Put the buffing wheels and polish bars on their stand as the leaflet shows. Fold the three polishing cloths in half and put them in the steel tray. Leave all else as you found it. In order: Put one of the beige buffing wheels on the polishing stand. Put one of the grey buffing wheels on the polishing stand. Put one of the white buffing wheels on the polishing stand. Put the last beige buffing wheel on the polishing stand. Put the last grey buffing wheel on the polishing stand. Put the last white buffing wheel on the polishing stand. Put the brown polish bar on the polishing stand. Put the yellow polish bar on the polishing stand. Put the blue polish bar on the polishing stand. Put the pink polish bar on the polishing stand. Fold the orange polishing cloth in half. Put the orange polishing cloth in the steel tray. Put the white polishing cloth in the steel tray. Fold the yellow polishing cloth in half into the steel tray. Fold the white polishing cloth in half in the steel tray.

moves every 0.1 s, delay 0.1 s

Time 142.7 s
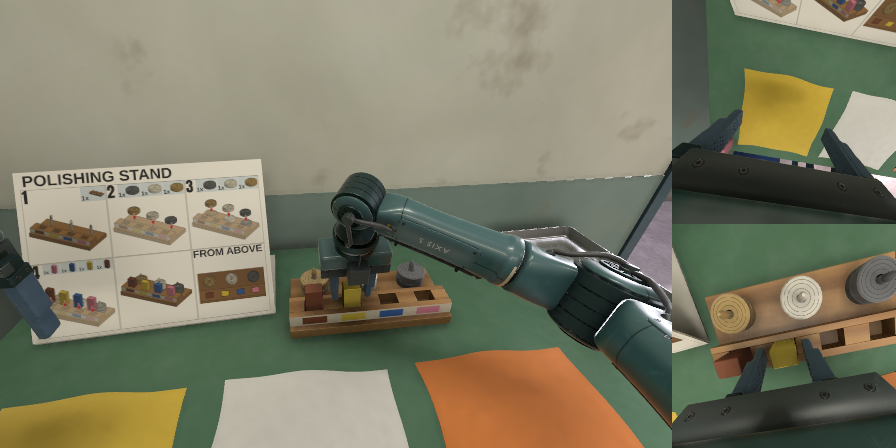C532 R505599353497598521599500514049e573562312 L409566303500600500599500511110e368529242 E494531

R514472492500500500504e512482501
R526479487e528478496
R534489481500500500506e537484490
R539495478e541495484
R540496477e539500481
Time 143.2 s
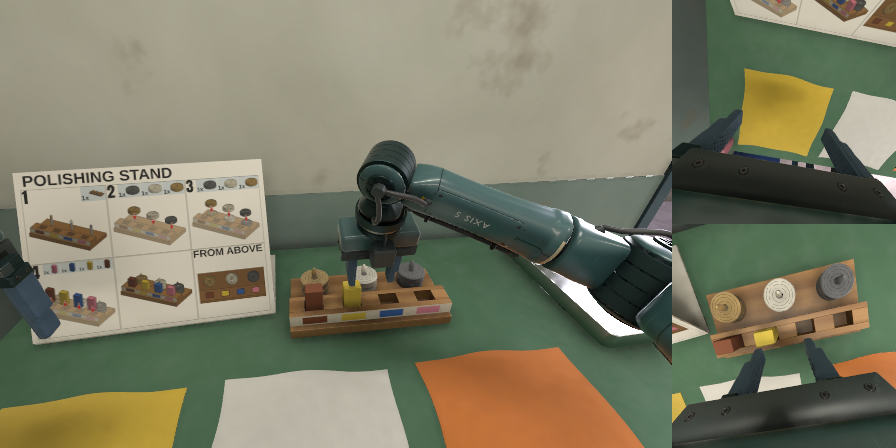C532 R517589347497598522599500514055e588555308 L409566303500600500599500511110e368529242 E494531

R540498477499499500500e539500478
R540500477
R540501478499498500500
R540502478
R540501477499498499500
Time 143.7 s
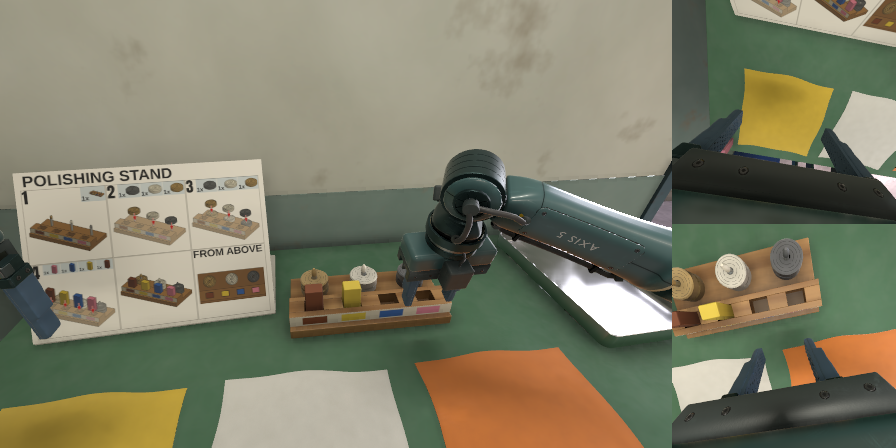C532 R538588335496598521599500516055e609555294 L409566303500600500599500511110e368529242 E494531

R540501477
R540501478500498500500
R541502477
R540501477499498500500
R540501477499498500500
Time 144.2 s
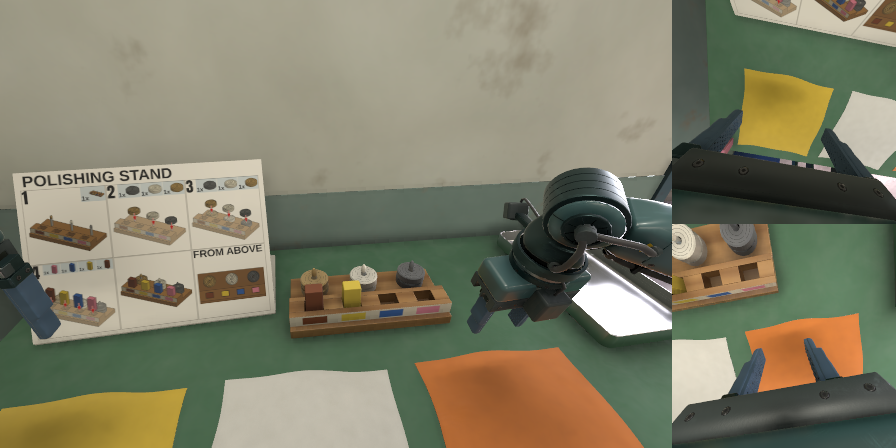C532 R559589323496598521598500519055e626550271 L409566303500600500599500511110e368529242 E494531

R540501478500498500500
R540501477500498500500
R540501477
R540501477499498500500
R541501477e499479445
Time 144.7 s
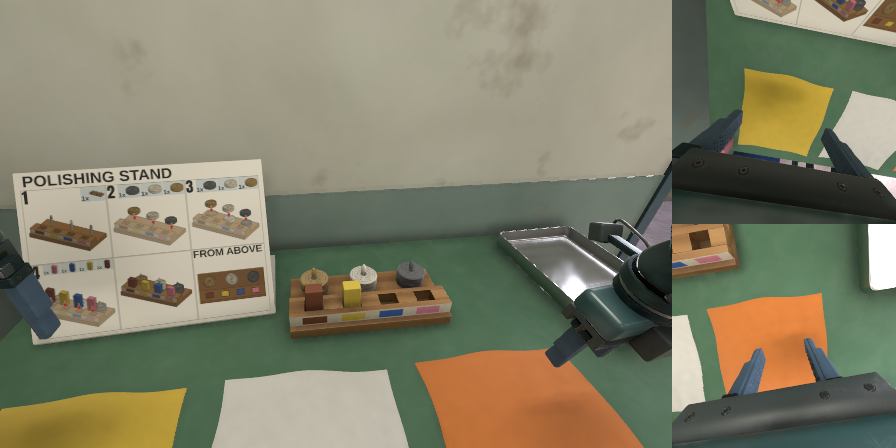C532 R581589311495598521597500523055e634538241 L409566303500600500599500511110e368529242 E494531

R540501477500498500500e494482448
R539501477e491485450
R539501477500498500500e489488454
R540501477
R540501477499498500500
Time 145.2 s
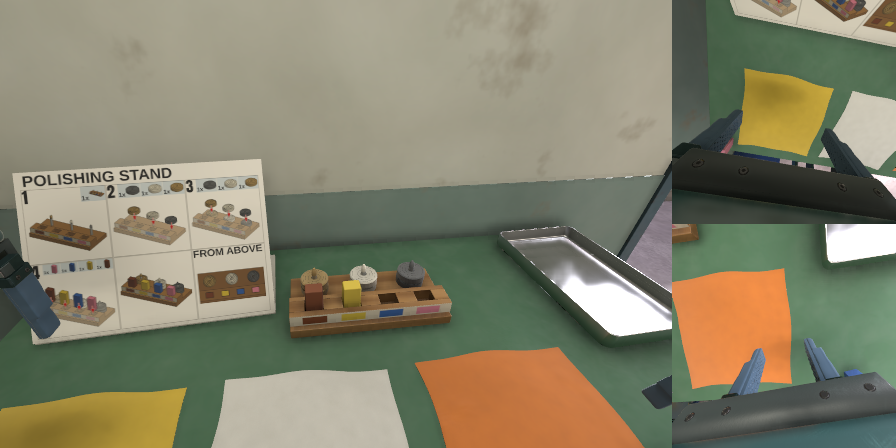C532 R602590299495598521596500526055e629530215 L409566303500600500599500511110e368529242 E494531

R540501477499498500500
R540501478500498500500
R540502477500498499500
R539502477e489502479
R538505479500499500500e492505485
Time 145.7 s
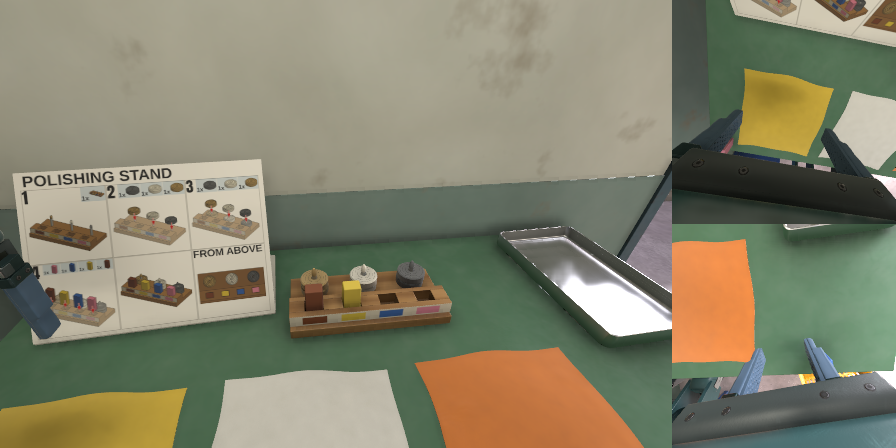C532 R623590287494598520596499529055e622528201 L409566303500600500599500511110e368529242 E494531

R536509481e495505491
R526513487
R515513492
R506508497
hold
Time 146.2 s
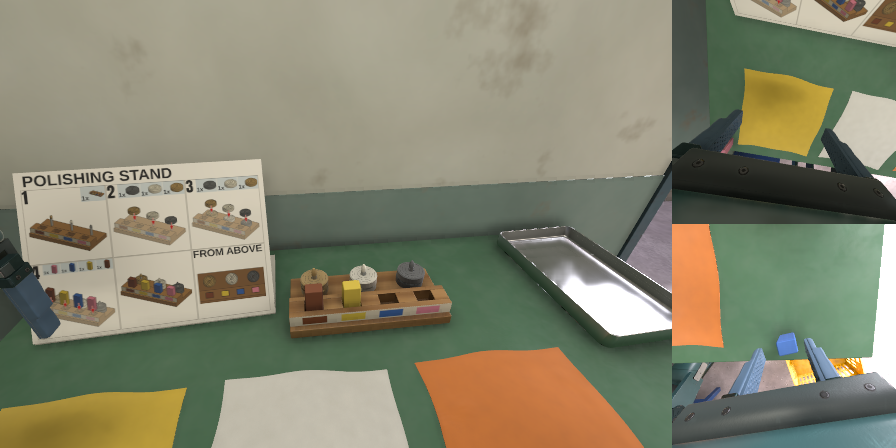C532 R637595280494598520595500530055e621530197 L409566303500600500599500511110e368529242 E494531

hold
R500500500
hold
R500502501499499500500
R500504501
R500505501
R500505501
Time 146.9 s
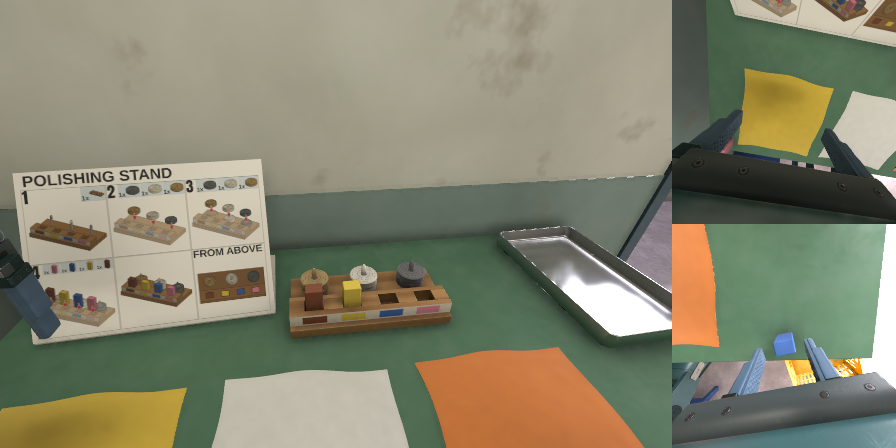C532 R637597281494598519595500531055e621530198 L409566303500600500599500511110e368529242 E494531

R500506501
R500506501
R500506500
R500506500
R500506500
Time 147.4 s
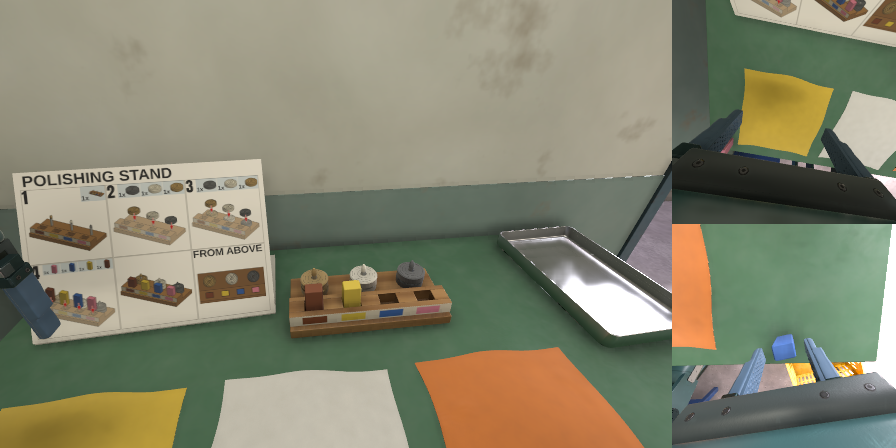C532 R637600281494598519595500531055e622530199 L409566303500600500599500511110e368529242 E494531

R500506500
R500506500
R500506500
R500506500
R500505500
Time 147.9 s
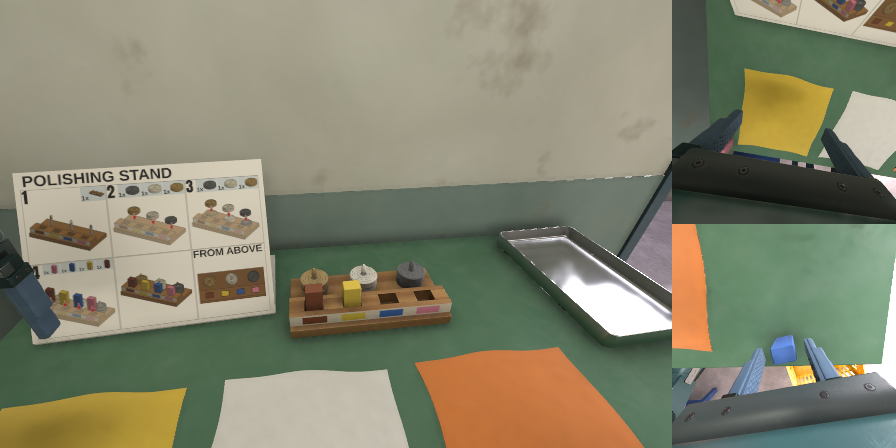C532 R637603281494598519595500531055e622531200 L409566303500600500599500511110e368529242 E494531

R500505500
R500506500
R500506500
R500505500
R500503500
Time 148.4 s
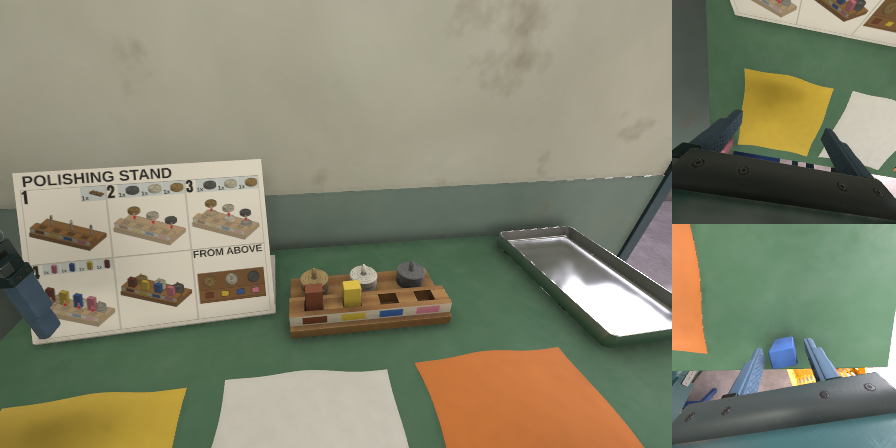C532 R637606281494598519595500531055e623531200 L409566303500600500599500511110e368529242 E494531

hold
hold
R500500500500500500493
hold
hold
R500500500500500500493
